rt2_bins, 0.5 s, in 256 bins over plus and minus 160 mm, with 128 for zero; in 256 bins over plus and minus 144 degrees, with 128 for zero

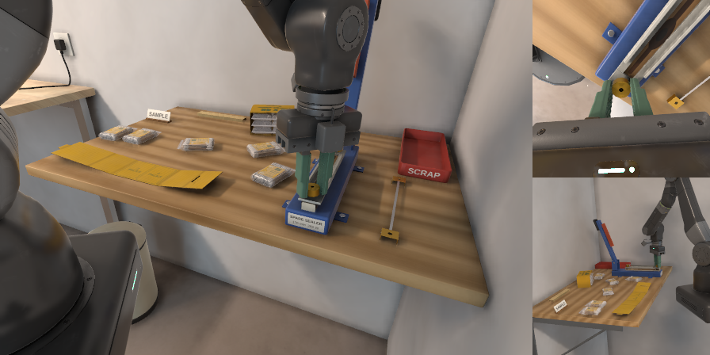R 444 108 70, -1 0 -100, 99 13 -1, 23. Base. Camera 291 -281 309, 18 86 -47, 98 -20 1

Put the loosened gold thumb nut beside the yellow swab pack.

0 128 128 128 128 128 179 255 128 128 128
